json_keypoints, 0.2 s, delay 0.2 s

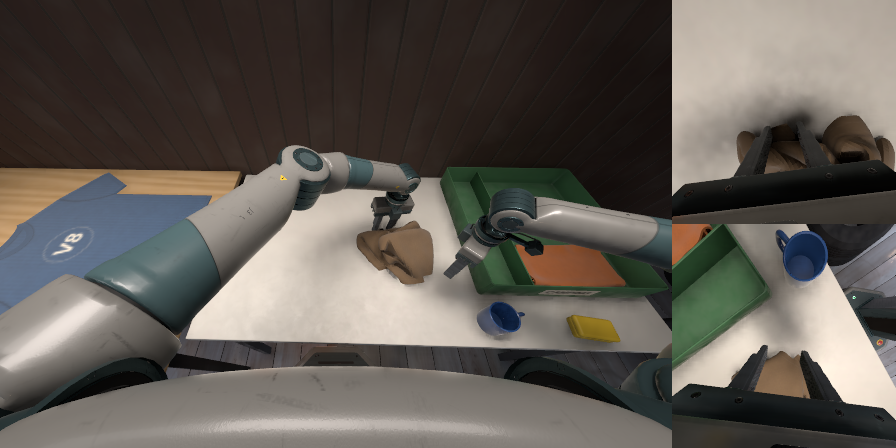R 408 -353 121, 0 0 -100, -71 70 0, 60. L 604 -176 21, 0 9 -100, 17 -98 -9, 46. Base. Head 0 54. Camera 128 -4 729, 58 0 -82, 0 -100 0
{"right": {"points": [407.7, -352.4, 241.2, 436.4, -380.8, 121.4, 379.6, -324.6, 121.1]}, "left": {"points": [604.3, -186.6, 140.5, 610.0, -207.7, 18.0, 598.5, -143.4, 23.9]}, "base": [0.0, 0.0, 0.000], "head": [-0.001, 0.950]}

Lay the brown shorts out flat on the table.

{"right": {"points": [407.8, -352.1, 241.4, 436.6, -380.7, 121.5, 379.7, -324.5, 121.2]}, "left": {"points": [604.6, -185.7, 137.0, 610.5, -206.9, 14.6, 599.0, -142.5, 20.5]}, "base": [0.0, 0.0, 0.001]}
